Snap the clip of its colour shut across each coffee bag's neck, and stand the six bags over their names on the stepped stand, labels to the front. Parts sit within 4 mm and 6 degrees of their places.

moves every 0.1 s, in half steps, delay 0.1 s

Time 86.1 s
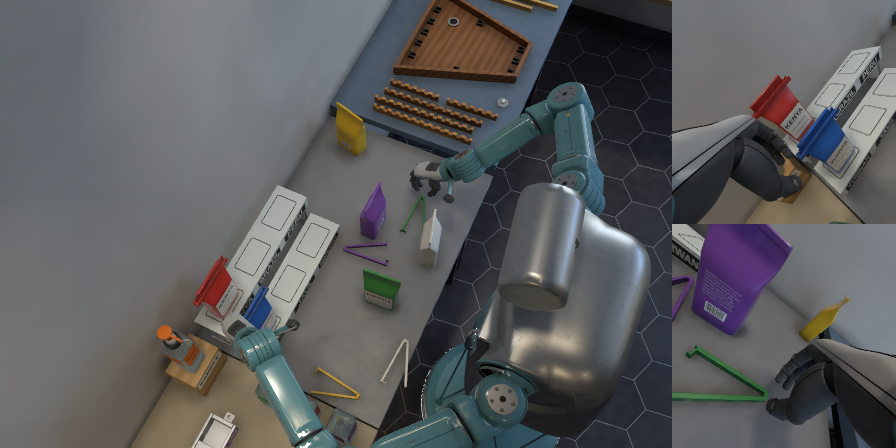C563 R536898475498600497420500560024t515527624i521566625m504566626e621822487 L426843353501600501575500434028t515474624i521432626m504432626e484801276

hold
hold
R500504500
R500508500
R500518500
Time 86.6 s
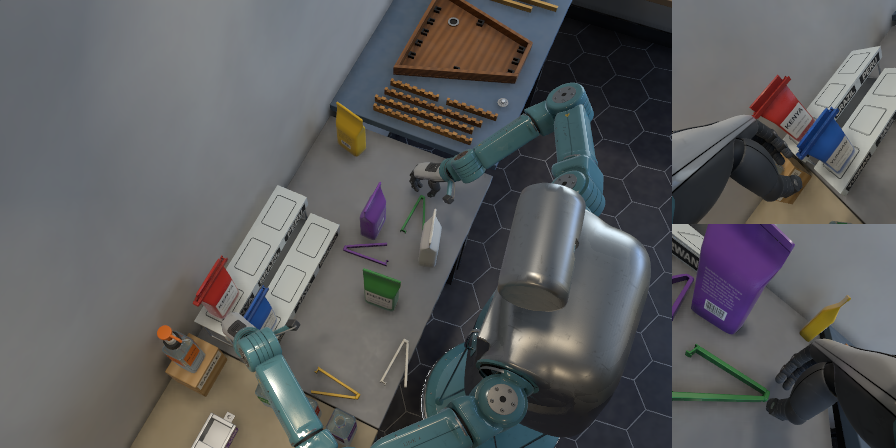C563 R536899475498600497420500560024t515527624i521566625m504566626e621823487 L426843353501600501575500434028t515474624i521432626m504432626e484801276

R500522500
R502524500
R502522500502500498500e492504501
R500516500
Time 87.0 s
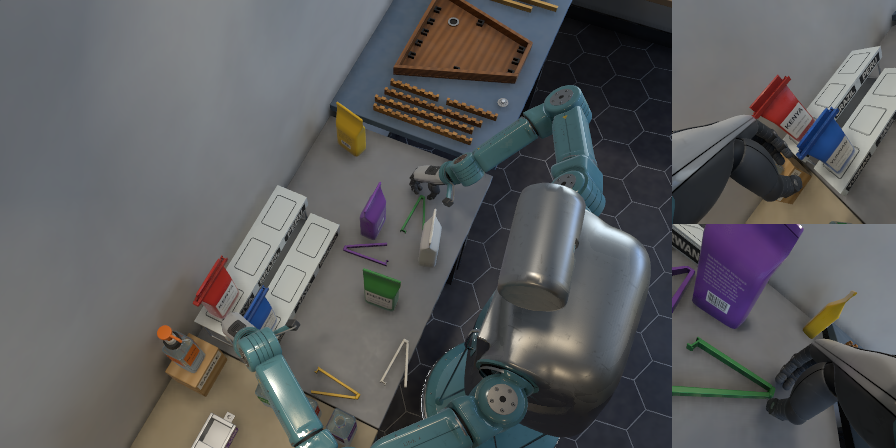C563 R536903475498600497420500560024t515527624i521566625m504566625e619824487 L426843353501600501575500434028t515474624i521432626m504432626e484802276

R498510502
R500506500
hold
hold
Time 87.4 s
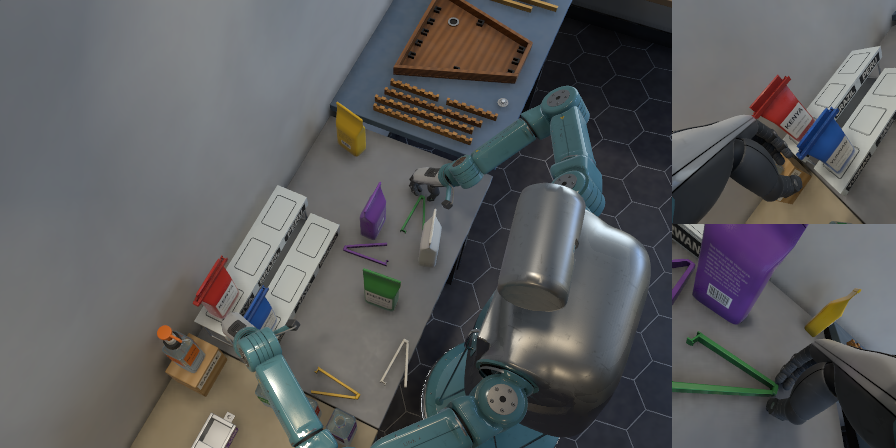C563 R536905476498600498420500560024t515527624i521566625m504566625e618825487 L426843353501600501575500434028t515474624i521432626m504432626e484802276

Rt500504500i500495500m500495500 Lt500505500i500495500m500495500
Lt500511500i500490500m500490500
Rt500504500i500495500m500495500 Lt500516500i500485500m500485500
Rt500504500i500494500m500495500 Li500487500m500487500
Ri500495500m500495500
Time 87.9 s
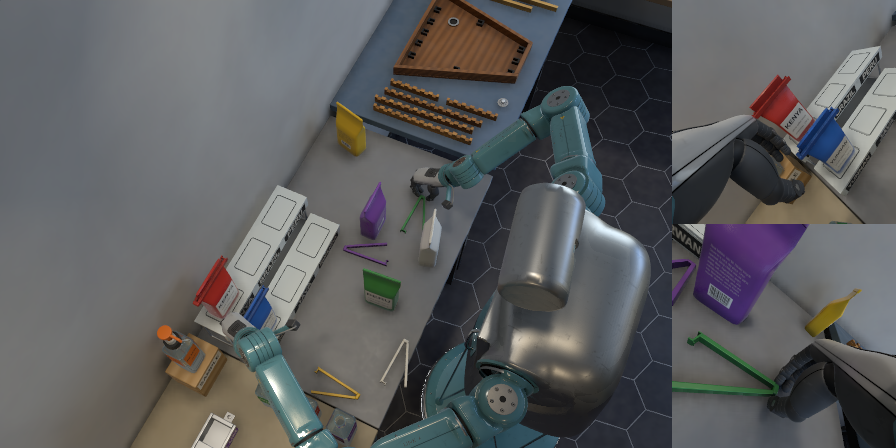C563 R536905475498600498420500560015t515531624i521561626m504561625e618825487 L426843353501600501575500434055t515488624i521418626m504418626e484802276

Rt500504500m500495500
Rt500499500i500500499m500495500 Lt501502500
Rm500495500
Rm500495500
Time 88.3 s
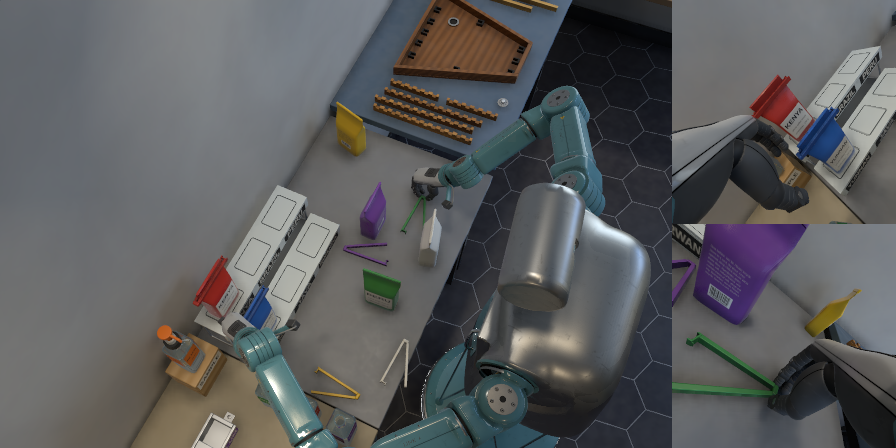C563 R536904475498600498420500560011t515531625i521560626m504555626e618825487 L426843353501600501575500434061t515491624i521415626m504415626e484802276

Rt501506499i500495499m500500499
R500496502t501512497i500491498m500499498
R498488504t502517495i499488497m500498498
R493476505t502516495i499488496
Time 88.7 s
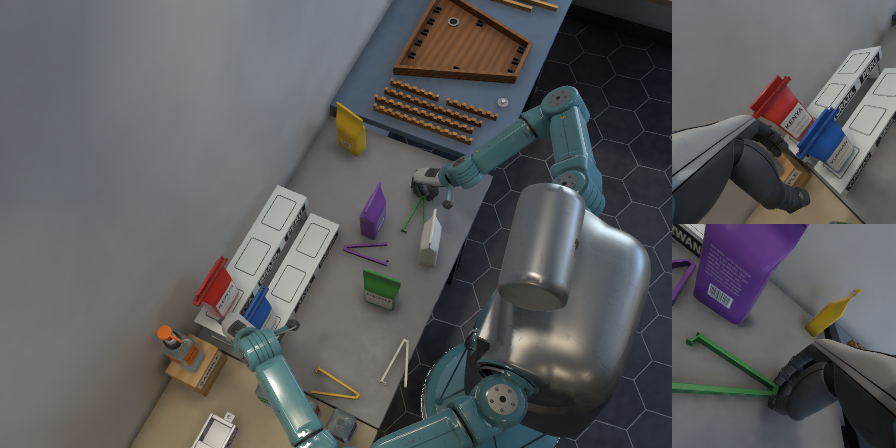C563 R536904476498600498420500560008t515533624i521559626m504552624e619824487 L426843353501600501575500434062t515492624i521415626m504415626e484802276

R493464507i499487495
R493450509i499486495
R493436509
R495420506
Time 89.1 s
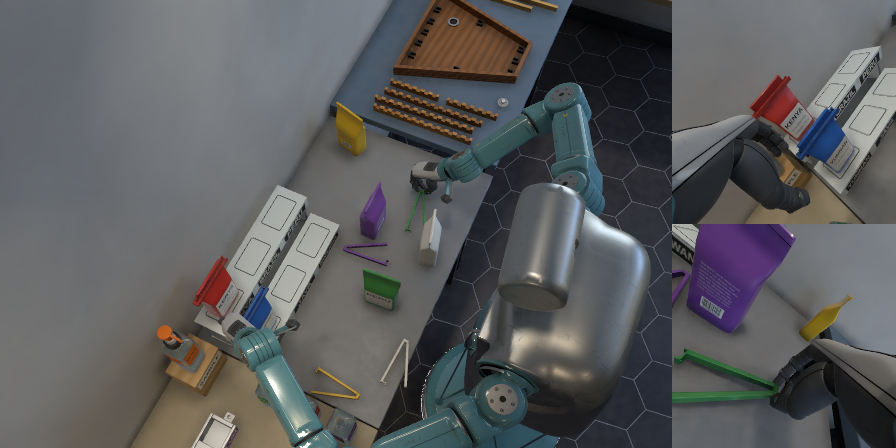C563 R534894477498600498420500560005t513535624i521559626m504550623e620820488 L426843353501600501575500434062t515492624i521415626m504415626e484802276

R498406504
R498398500500498500500
R496394498
R493400489498494500500
